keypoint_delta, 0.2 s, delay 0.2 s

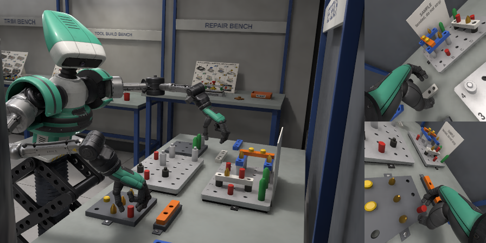R -129 478 909, -1 100 1, 94 1 34, 32, tips 15 24 124, 24 71 125, 6 71 125, -10 40 66, -21 39 60. L 153 421 1427, 0 100 0, -89 0 47, 55, tips 15 -12 124, 24 -81 125, 6 -82 125, -10 -40 66, -21 -39 60. Base. Camera 504, 1 24 97, 100 -4 0

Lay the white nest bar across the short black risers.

R500500500504500502496500499t501500500i500499500m501500500r500500499l501500500 L537543544496499492505499512t500500500i500500500m500500500r500500500l500500500 B500500500
